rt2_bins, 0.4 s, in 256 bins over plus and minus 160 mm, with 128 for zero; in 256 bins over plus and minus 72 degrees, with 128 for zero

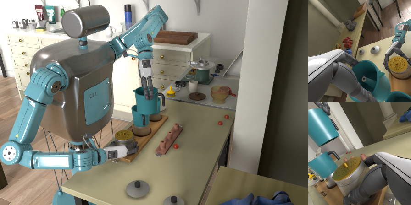R 373 -136 44, -24 92 -30, 97 25 0, 86, tips 16 -2 125, 24 97 126, 6 99 125. L 431 -26 261, 0 1 -100, -61 79 0, 96, tips 15 12 123, 21 -102 126, 4 -97 126. Base. Camera 937 -996 740, -39 81 -44, 90 43 -2

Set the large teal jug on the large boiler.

0 128 128 128 128 128 128 67 128 128 128 128 128 128 128 128 128 95 66 116 128 128 131 38 128 128 128 128 128 128 128 128 128 128 128 128
